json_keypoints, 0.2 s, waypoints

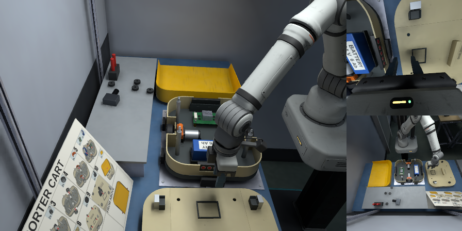R 502 338 127, 0 -1 -100, -2 100 -1, 36. Base. Camera 664 857 769, -3 -78 -63, -100 -1 6
{"arm": {"points": [502.1, 339.2, 246.6, 502.9, 310.2, 126.9, 501.9, 366.1, 126.4]}, "base": [0.0, 0.0, 0.000]}

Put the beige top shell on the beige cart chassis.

{"arm": {"points": [513.4, 449.0, 248.6, 513.8, 420.3, 128.8, 513.5, 476.2, 128.4]}, "base": [0.2, 0.0, 0.000]}
